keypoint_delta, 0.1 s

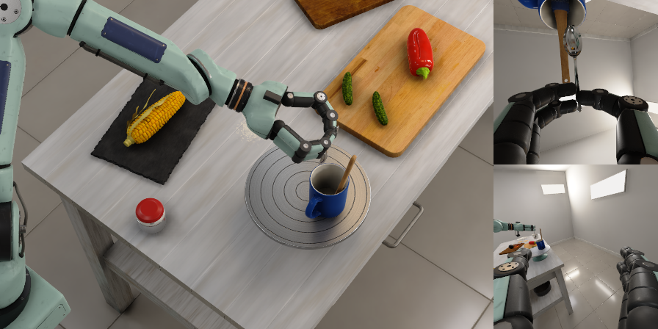R -391 1231 230, 92 12 37, 34 21 -92, 152, tips 0 -92 177, 15 90 178, -15 90 178. L 120 1274 878, 90 31 -29, 32 -4 95, 0, tips 0 12 157, 15 -7 160, -15 -8 159. Camera 2462, -3 84 54, 100 3 0

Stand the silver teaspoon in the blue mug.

R500500501500500500500499500 L500507493504489500504489500t500499500i500502499m500501499
